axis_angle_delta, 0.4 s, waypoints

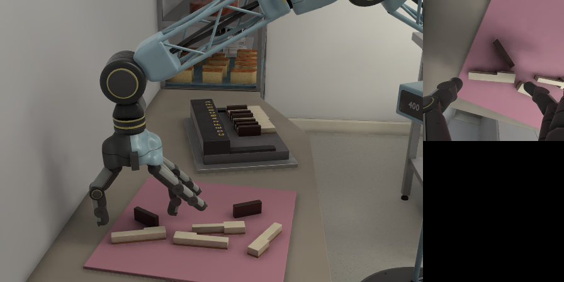R 894 -23 75, -3 0 -100, -98 18 2, 116, tips 0 -71 176, 30 124 157, 0 69 178, -30 123 158. Base. Camera 1117 880 610, -36 -85 -39, -92 39 0

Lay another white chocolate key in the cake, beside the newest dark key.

position: 0.2 -0.1 -4.1; rotation: 0.33 -0.63 0.70 0.7; gripper: 11.6; thumb: 0.0 0.0 0.0; index: 0.0 0.0 0.0; middle: 0.0 0.0 0.0; ring: 0.0 0.2 -0.2
base: 0.0 0.0 0.0
